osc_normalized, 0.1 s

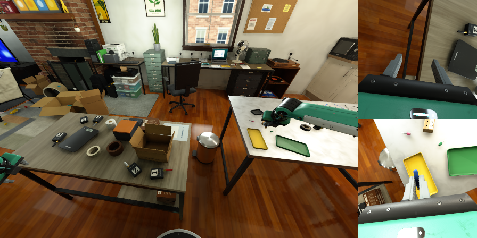R 664 -526 227, 45 -21 -87, -41 -91 0, 9. L 409 762 155, 27 41 -87, 96 -12 24, 67. Base. Head 0 40. Camera 139 1 710, 76 0 -64, 0 -100 0

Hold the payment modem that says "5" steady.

[0.000, -0.006, -0.004, 0.000, 0.000, 0.000, 0.89, 0.000, -0.006, 0.005, 0.000, 0.000, 0.000, -0.22, -0.001, 0.021, -0.007, 0.000, 0.000]
